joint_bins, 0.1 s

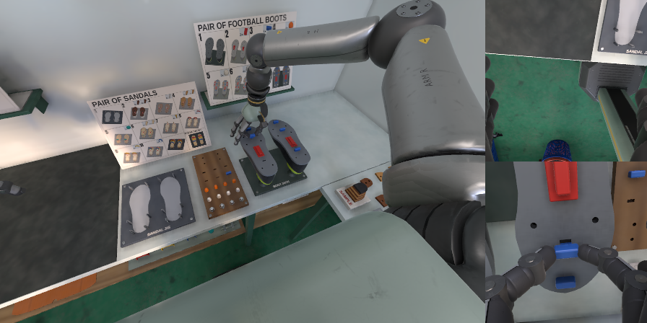R joints 109 36 -120 88 -70 17 52, 591 -249 158, 1 4 -100, 1 100 4, 18, tips 0 -18 144, 23 77 146, 0 18 146, -23 78 145. L joints -15 133 16 109 -70 37 -142, 453 424 333, 0 0 -100, 0 -100 0, 126, tips 0 76 145, 23 -74 147, 0 -74 147, -23 -74 147. Torso joints 761. Base. Head -21 53. Camera 124 -26 661, 56 -22 -80, -36 -93 0

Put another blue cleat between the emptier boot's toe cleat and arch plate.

127 128 128 128 129 127 128 6 128 128 128 128 128 128 128 128 128 128 128 128 128 128 128 128 128 128 128 255 128 128 128 128 128 128 128 128 128 128 128 128 128 128 128 128 128 128
